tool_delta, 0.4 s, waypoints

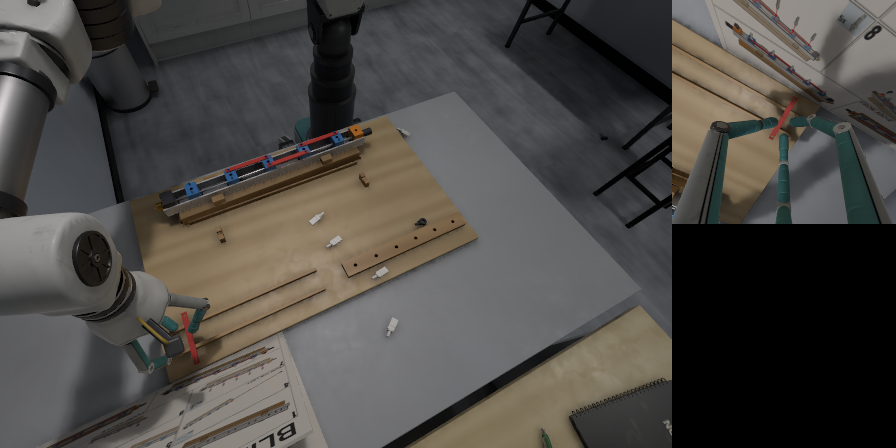R -230 553 107, 0 100 0, -90 0 -43, 21, tips 0 -17 199, 14 8 200, -15 8 199. Base. Camera 607, 3 87 49, 100 -3 0

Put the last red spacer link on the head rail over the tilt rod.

R503499523500501499501t500499500i499500500m500500500 B500500500
